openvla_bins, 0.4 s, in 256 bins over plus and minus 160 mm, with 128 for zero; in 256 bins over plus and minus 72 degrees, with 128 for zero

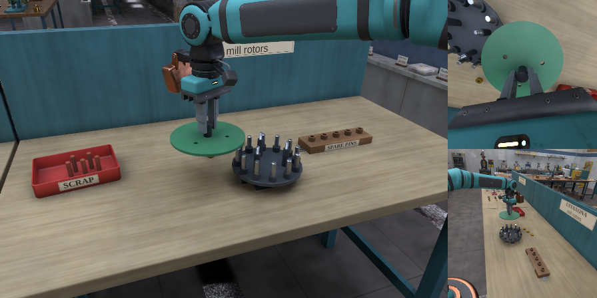R -37 -54 793, 0 88 48, -66 36 -66, 23. Base. Camera 1294, 0 -88 -48

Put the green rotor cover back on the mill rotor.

209 124 146 128 133 131 0 128 128 128
